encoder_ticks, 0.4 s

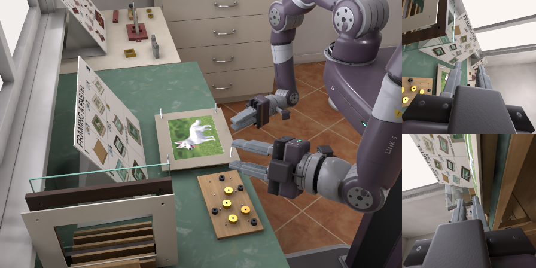R joints 73 79 45 77 -94 -83 71, 324 -299 57, 92 39 -8, -9 0 -100, 15. L joints 22 15 48 110 -69 -77 73, 462 130 318, 69 -70 -18, -17 -40 90, 30. Torso joints 807. Base. Camera 651 644 792, -17 -77 -62, -98 21 1
2882,2952,2556,2920,977,1098,2859,15,2295,2222,2593,3298,1267,1174,2878,30,807,0,0,2048

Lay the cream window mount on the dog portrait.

2894,2755,2610,3083,985,1217,2775,24,2218,2217,2648,3275,1462,1231,2670,30,807,0,0,2048
